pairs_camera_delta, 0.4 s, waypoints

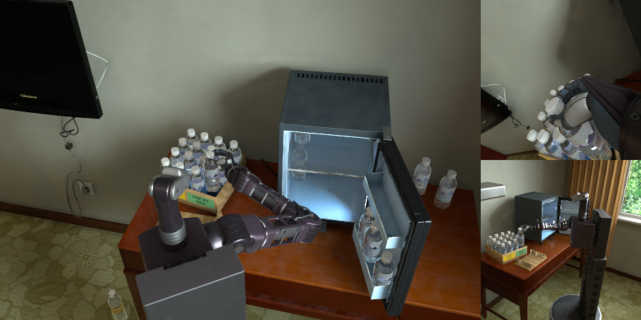R -108 -12 1801, -89 -13 43, 43 -56 71, 24, tips 14 20 105, 20 58 105, 6 56 105, -9 36 47, -18 35 43. Base. Camera 1425, -3 -75 -66

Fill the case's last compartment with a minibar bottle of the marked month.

position x=+0 y=-7 z=-7 rotation rx=-0.1 ry=+0.0 rz=+0.0 grip=-15 thumb thumb_x=+3 thumb_y=+20 thumb_z=-6 index index_x=-2 index_y=-11 index_z=-3 middle middle_x=-1 middle_y=-8 middle_z=-3 ring ring_x=+0 ring_y=+0 ring_z=+0 little little_x=+0 little_y=+0 little_z=+0 | base forward=+0 left=+0 turn_left=+0.0
